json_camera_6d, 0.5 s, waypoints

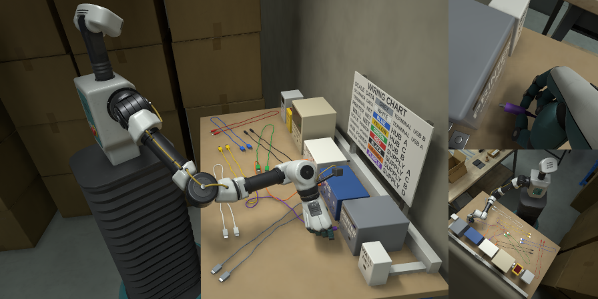R 335 264 988, 41 66 62, 2 68 -74, 2, tips 17 34 107, 19 56 108, 7 45 63, -10 43 56, -22 42 51. Base. Camera 1658, -10 -84 -53
{"arm": {"position": [0.335, 0.264, 0.988], "rotation": [0.911, -0.318, -0.263, 0.023, 0.677, -0.736], "gripper": 0.002, "thumb": [0.017, 0.034, 0.107], "index": [0.019, 0.056, 0.108], "middle": [0.007, 0.045, 0.063], "ring": [-0.010, 0.043, 0.056], "little": [-0.022, 0.042, 0.051]}, "base": [0.000, 0.000, 0.000]}

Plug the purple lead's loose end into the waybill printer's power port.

{"arm": {"position": [0.345, 0.267, 0.992], "rotation": [0.908, -0.318, -0.272, 0.014, 0.672, -0.740], "gripper": 0.000, "thumb": [0.018, 0.040, 0.104], "index": [0.020, 0.050, 0.105], "middle": [0.007, 0.045, 0.062], "ring": [-0.011, 0.043, 0.056], "little": [-0.021, 0.041, 0.051]}, "base": [0.000, 0.000, 0.000]}
